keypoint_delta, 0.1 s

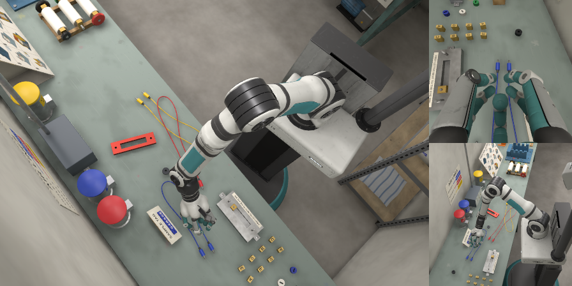R 147 1217 114, 33 74 -58, -84 51 18, 27, tips 0 -24 147, 23 -8 147, 11 15 146, 12 -17 94, -18 -6 147. Base. Camera 1323, 15 93 33, 99 -16 0

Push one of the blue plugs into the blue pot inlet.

R499546499511480490523483484t500500500i500500501m500500500r500500500l500500500
